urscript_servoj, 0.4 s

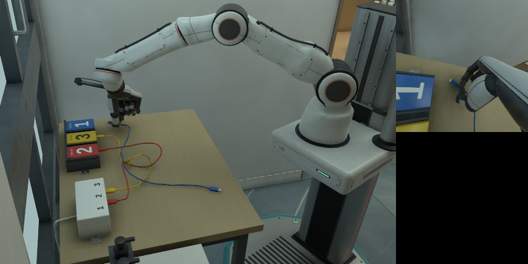R joints 45 59 62 -58 78 88, 479 -585 20, 6 6 -100, -75 -65 -9, 0, tips 26 58 156, 28 74 158, 9 64 89, -15 61 79, -31 60 72. Torso joints 526. Base. Camera 1055 572 773, -55 -66 -52, -78 62 4
servoj([0.7928, 1.0236, 1.0789, -1.0042, 1.3691, 1.5317])
rq_move(255)
set_thumb([0.026, 0.058, 0.156])
set_index([0.028, 0.074, 0.158])
set_middle([0.009, 0.064, 0.089])
set_ring([-0.015, 0.061, 0.079])
set_little([-0.031, 0.060, 0.072])
set_torso([0.526])
set_base([0.000, 0.000, 0.0000])

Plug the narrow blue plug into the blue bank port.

servoj([0.8473, 0.9535, 1.1285, -0.7766, 1.1655, 1.2550])
set_thumb([0.027, 0.078, 0.144])
set_index([0.030, 0.056, 0.145])
set_ring([-0.014, 0.062, 0.078])
set_little([-0.031, 0.060, 0.071])
set_base([0.000, 0.000, -0.0001])
